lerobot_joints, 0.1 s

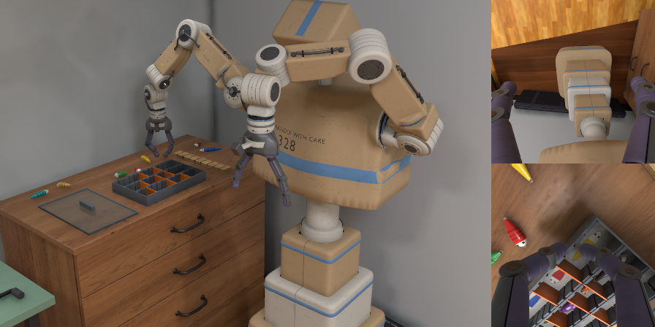R joints 22 126 -91 95 -25 26 -50, 2 -700 73, -6 -4 -100, -61 79 1, 13, tips 0 -15 146, 0 15 147. L joints 143 -5 -125 77 -63 58 -100, 401 81 294, 0 0 -100, 0 -100 0, 126, tips 0 75 146, 0 -74 147. Torso joints 462. Base. Camera 1347 831 856, -71 -59 -38, -64 77 0
{"right_j1.pos": 21.6, "right_j2.pos": 126.2, "right_j3.pos": -90.9, "right_j4.pos": 95.4, "right_j5.pos": -25.0, "right_j6.pos": 25.9, "right_j7.pos": -50.5, "right_grip.pos": 11, "right_thumb_x.pos": 0.0, "right_thumb_y.pos": -15.3, "right_thumb_z.pos": 146.0, "right_index_x.pos": 0.0, "right_index_y.pos": 14.7, "right_index_z.pos": 146.6, "left_j1.pos": 142.7, "left_j2.pos": -5.4, "left_j3.pos": -125.4, "left_j4.pos": 76.8, "left_j5.pos": -63.2, "left_j6.pos": 58.2, "left_j7.pos": -100.2, "left_grip.pos": 100, "left_thumb_x.pos": 0.0, "left_thumb_y.pos": 74.6, "left_thumb_z.pos": 146.0, "left_index_x.pos": 0.0, "left_index_y.pos": -74.0, "left_index_z.pos": 146.6, "t1.pos": 461.6, "forward.pos": 0.0, "left.pos": 0.0, "turn_left.pos": 0.0}

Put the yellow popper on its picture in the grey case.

{"right_j1.pos": 16.8, "right_j2.pos": 122.2, "right_j3.pos": -92.5, "right_j4.pos": 86.3, "right_j5.pos": -19.4, "right_j6.pos": 27.0, "right_j7.pos": -67.8, "right_grip.pos": 10, "right_thumb_x.pos": 0.0, "right_thumb_y.pos": -15.9, "right_thumb_z.pos": 146.0, "right_index_x.pos": 0.0, "right_index_y.pos": 14.4, "right_index_z.pos": 146.5, "left_j1.pos": 142.7, "left_j2.pos": -5.4, "left_j3.pos": -125.5, "left_j4.pos": 76.8, "left_j5.pos": -63.2, "left_j6.pos": 58.2, "left_j7.pos": -100.2, "left_grip.pos": 100, "left_thumb_x.pos": 0.0, "left_thumb_y.pos": 74.6, "left_thumb_z.pos": 146.0, "left_index_x.pos": 0.0, "left_index_y.pos": -74.0, "left_index_z.pos": 146.6, "t1.pos": 461.6, "forward.pos": 0.0, "left.pos": 0.0, "turn_left.pos": 0.0}
